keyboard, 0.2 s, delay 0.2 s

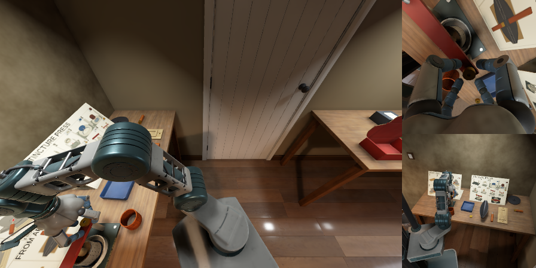R -424 571 112, 0 100 0, -14 0 99, 49, tips 0 -35 157, 34 0 157, 0 33 157, -33 0 157. Base. Camera 715, 0 72 70, 100 0 0

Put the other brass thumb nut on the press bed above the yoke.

> r5 x1
